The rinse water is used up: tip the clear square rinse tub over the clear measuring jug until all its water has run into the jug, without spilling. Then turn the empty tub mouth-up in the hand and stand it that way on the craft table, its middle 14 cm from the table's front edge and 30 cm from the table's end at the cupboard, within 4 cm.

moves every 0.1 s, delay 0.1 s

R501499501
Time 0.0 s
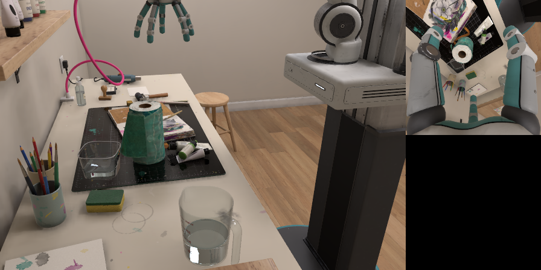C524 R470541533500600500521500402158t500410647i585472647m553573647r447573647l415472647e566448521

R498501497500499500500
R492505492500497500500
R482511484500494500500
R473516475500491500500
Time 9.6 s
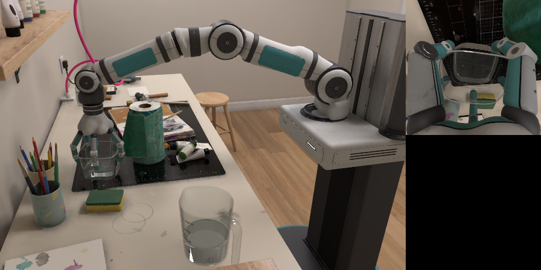C524 R416631501500600500567500426116t500434647i561480647m539553647r461553647l440481647e515542510

Ri486506499l514505499
R501496501l514505499
R502492500
R503483498500499501500i486506499l515506499
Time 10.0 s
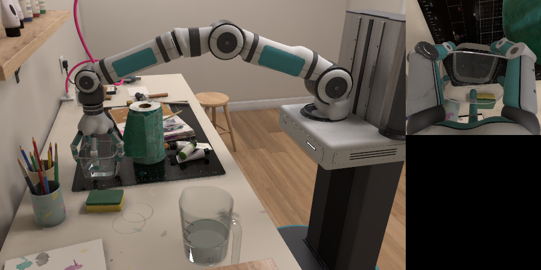C524 R416631501500600500567500426112t500437647i559480647m538552647r462552647l441480647e515541510

R504473495
R509466489500497500500
R515464481500495500500
R521466473500495500500
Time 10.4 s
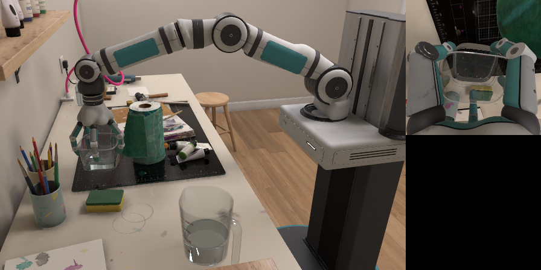C524 R418621498500600500569500427112t500437647i559480647m538552647r462552647l441481647e518535509

R527471468501494500500i487507499m489488499l514506499
R531476465501494500500
R532479464501495501500
R533481464501495501500
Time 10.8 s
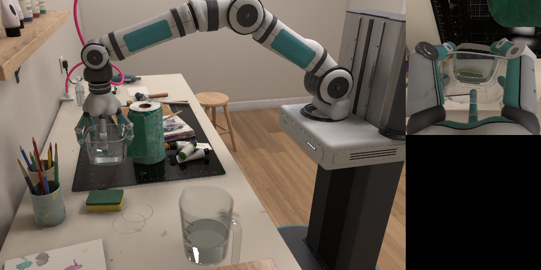C524 R429609484499600501575502434112t500437647i559481647m538552647r462552647l441481647e527522504

R534483463501495501500
R533485463501495502500
R533485462502495503500
R532485462502495503500
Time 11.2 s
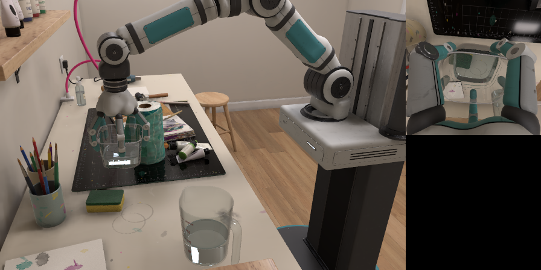C524 R443602467496600503580505440112t500437647i559481646m537553647r462552647l441481647e539511498

R532485461502495504500
R531486461503495505500
R531485460504495506500i487507499r511488499l514507498
R529485460504495506500
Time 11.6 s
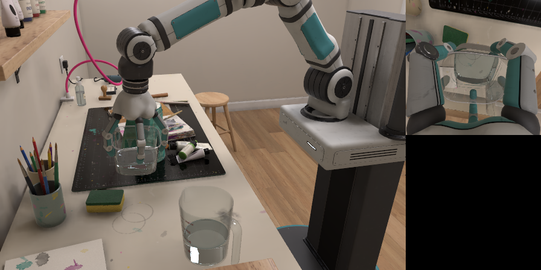C524 R457596450489599507583513446112t500437647i559481646m537553647r462552647l441481647e550504493

R529485460504495507500
R526487464503495507500
R522488470502496506500t500505500m490488499r510489499l514507499
R517491478502498504500
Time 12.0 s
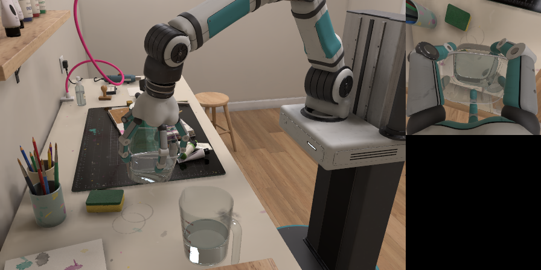C524 R469591432477597512585526454111t500438647i559481646m538553646r462552647l442481646e559501487

R512494486502499503500
R506496493t500504500r511487499
hold
hold
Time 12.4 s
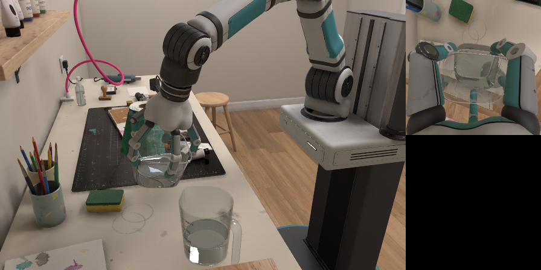C524 R474588425472595514585531457112t500438647i559481646m538553646r462553646l441482646e562501484

Ri487507499r510488499
hold
R502498501500500501500
R503498500501500503500
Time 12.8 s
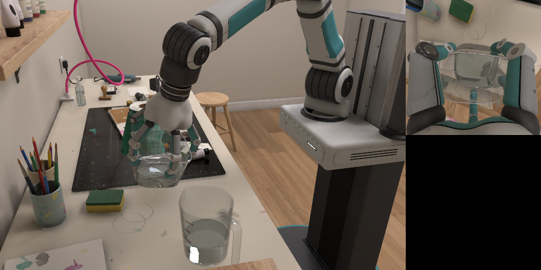C524 R474588425473595514585531457112t500438647i559481646m538553646r462553646l441482646e562501484

R505498499503499506500
R507499498505500509500m489488499
R509500497506500512500
R511501495506500513500
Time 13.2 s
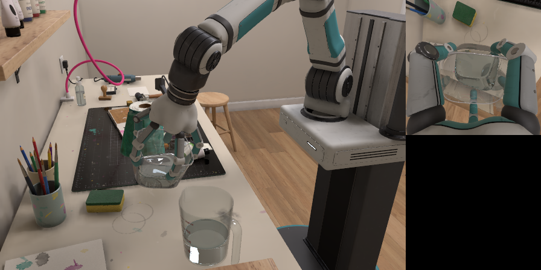C524 R475588424464592518582540459112t500438647i559481646m538553646r462553646l441482646e564500484

R510501495505499512500
R508501495505498511500
R507500495505497510500t500509500i483505499m489483499r511484499l518505499
R506500496504496509500
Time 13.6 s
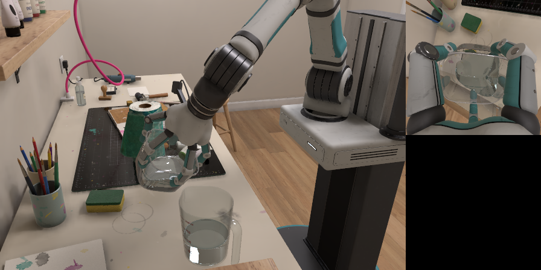C524 R478589422448582525573558464112t500438647i559482646m538553646r462553646l441482646e568500481

R505500496503496508500
R504500497503496507500
R504499497503496506500
R503499498502496506500
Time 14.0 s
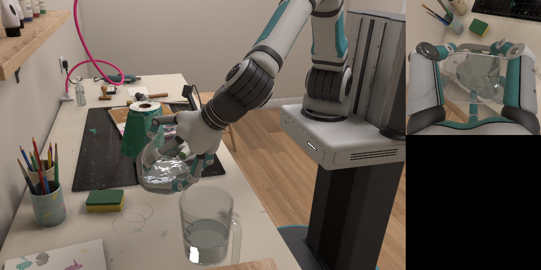C524 R480590419437573526567568472111t500439647i559481647m538553646r462552647l442481647e571500480

R503498497501496506500
R504498497502496505500
R504498498502496505500
R503499498502496506500
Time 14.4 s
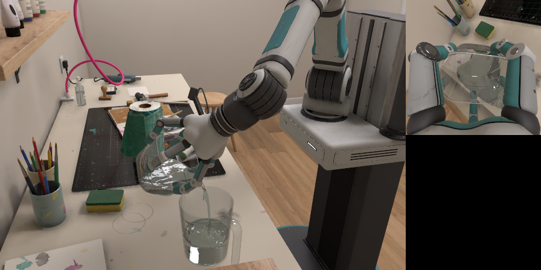C524 R481590417429566524563575478111t500439647i559481647m538553646r462552647l442481647e572499479

R504499497501495506500
R504499497501494506500
R504498497502494507500
R505498496502493508500
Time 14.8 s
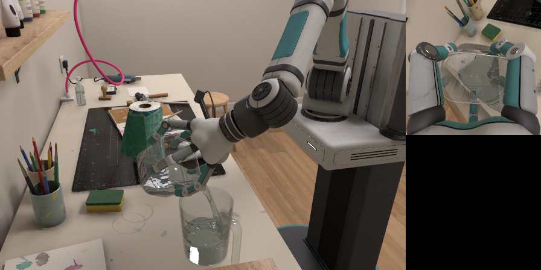C524 R482590416422559520557581485111t500439647i559481647m538553646r462552647l442481647e574499479

R505498496501492508500
R505498497501491509500
R506497496501490510500
R507497495501489512500
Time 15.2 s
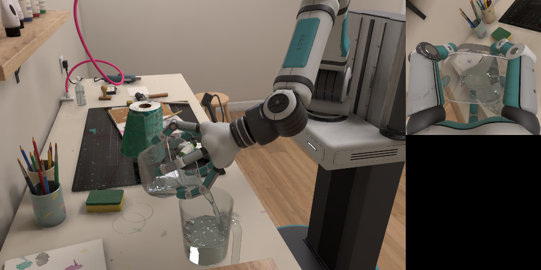C524 R483589413413548512548588493111t500439647i559481647m538553646r462552647l442481647e576498479

R508497496501488513500
R509498496500487513500
R509497497499487513500
R510497498498487514500
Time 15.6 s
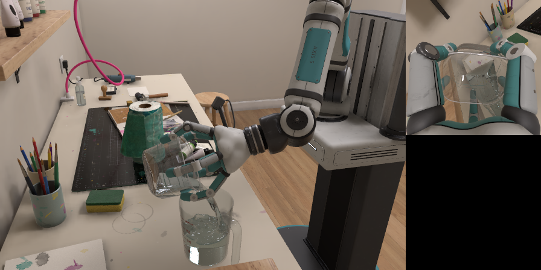C524 R486588410405531495531595502111t500439647i559481647m538553646r462552647l442481647e578498480

R510497498498487514500
R510498499497488514500
R510498501496489514500
R509498502496490513500
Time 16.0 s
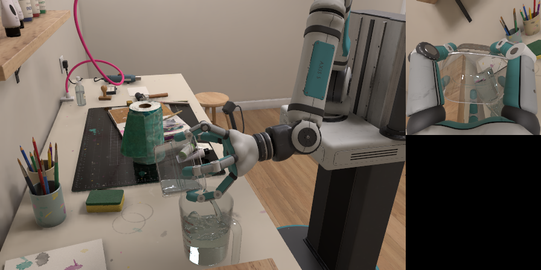C524 R490586408403510476510599502111t500439647i559481647m538552646r462552647l442481647e577498479

R508498502497493510500
R506499502498496507500
R503498501498498504500
hold
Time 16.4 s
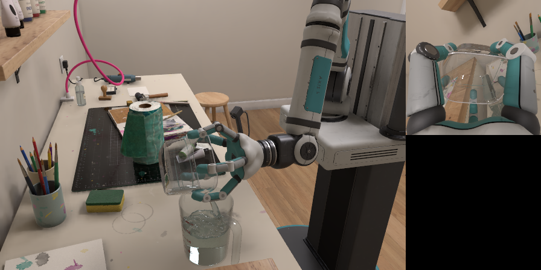C524 R494586408406494465495600498111t500439647i559481647m538552646r462552647l442481647e575501475

hold
hold
hold
R500499502
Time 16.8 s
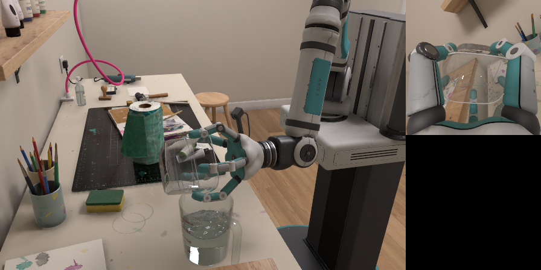C524 R494585408407493465494600497111t500439647i559481647m538552646r462552647l442481647e575501475

hold
hold
hold
hold
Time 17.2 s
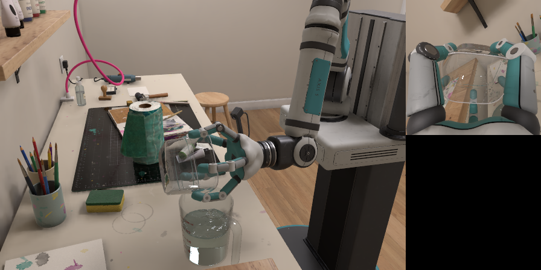C524 R493586408407493465494600497111t500439647i559481647m538552646r462552647l442481647e574501475

hold
hold
hold
hold
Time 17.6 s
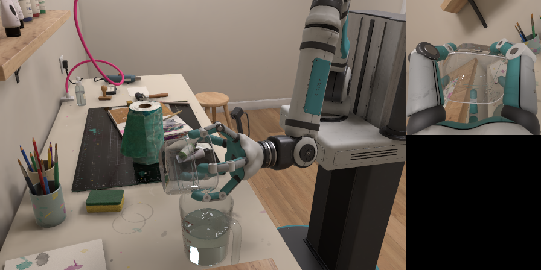C524 R493586408407493465494600497111t500439647i559481647m538552646r462552647l442481647e574501475

hold
hold
hold
hold
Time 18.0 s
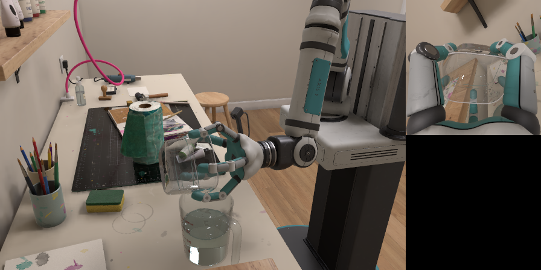C524 R493586408407493465494600497111t500439647i559481647m538552646r462552647l442481647e574501475

hold
hold
hold
hold
